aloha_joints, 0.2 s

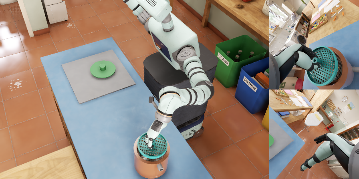R joints 158 71 -75 64 154 -146 87, 502 -277 419, 0 0 -100, 100 0 0, 81, tips 13 -10 103, 18 89 104, 3 90 105. L joints 92 94 -41 60 107 -104 50, 581 608 174, 0 0 -100, -87 -50 0, 14, tips 13 -25 104, 18 -51 105, 3 -52 105. Torso joints 106. Base. Camera 922 1114 1126, -32 -61 -73, -88 47 -1
[1.614, 1.641, -0.710, 1.052, 1.860, -1.809, 0.878, 0.17, 0.013, -0.025, 0.104, 0.018, -0.051, 0.105, 0.003, -0.052, 0.105, 2.750, 1.242, -1.305, 1.120, 2.689, -2.554, 1.522, 1.00, 0.013, -0.010, 0.103, 0.018, 0.089, 0.104, 0.003, 0.090, 0.105, 0.106, 0.000, 0.000, 0.000]

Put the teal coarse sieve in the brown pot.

[1.617, 1.641, -0.710, 1.061, 1.861, -1.815, 0.890, 0.00, 0.015, -0.039, 0.100, 0.017, -0.041, 0.102, 0.004, -0.048, 0.103, 2.749, 1.242, -1.305, 1.120, 2.689, -2.554, 1.522, 1.00, 0.013, -0.010, 0.103, 0.018, 0.089, 0.104, 0.003, 0.090, 0.105, 0.106, 0.000, 0.000, 0.000]
